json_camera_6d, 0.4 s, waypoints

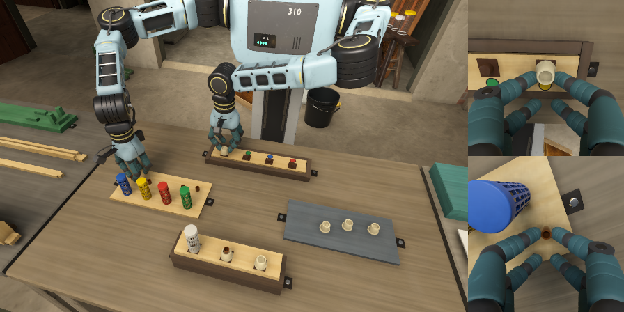R -285 47 783, 1 72 69, -80 -41 44, 10, tips 19 -13 131, 19 13 131, -19 13 131, -19 -13 131. L -24 -38 836, 1 72 69, -97 -16 18, 15, tips 19 15 131, 19 -16 131, -19 -13 130, -19 14 130. Base. Camera 598, -1 -72 -69
{"right": {"position": [-0.285, 0.047, 0.783], "rotation": [-0.605, 0.555, -0.572, -0.797, -0.411, 0.444], "gripper": 0.010, "thumb": [0.019, -0.013, 0.131], "index": [0.019, 0.013, 0.131], "middle": [-0.019, 0.013, 0.131], "ring": [-0.019, -0.013, 0.131]}, "left": {"position": [-0.024, -0.038, 0.836], "rotation": [-0.241, 0.675, -0.698, -0.971, -0.159, 0.181], "gripper": 0.015, "thumb": [0.019, 0.015, 0.131], "index": [0.019, -0.016, 0.131], "middle": [-0.019, -0.013, 0.130], "ring": [-0.019, 0.014, 0.130]}, "base": [0.000, 0.000, 0.000]}

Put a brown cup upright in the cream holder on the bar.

{"right": {"position": [-0.284, 0.043, 0.779], "rotation": [-0.604, 0.554, -0.572, -0.797, -0.410, 0.444], "gripper": 0.000, "thumb": [0.019, -0.010, 0.130], "index": [0.019, 0.009, 0.130], "middle": [-0.019, 0.009, 0.130], "ring": [-0.019, -0.009, 0.130]}, "left": {"position": [-0.023, -0.036, 0.839], "rotation": [-0.241, 0.675, -0.697, -0.970, -0.159, 0.181], "gripper": 0.000, "thumb": [0.019, 0.013, 0.131], "index": [0.019, -0.013, 0.131], "middle": [-0.019, -0.013, 0.130], "ring": [-0.019, 0.014, 0.130]}, "base": [0.000, 0.000, 0.000]}
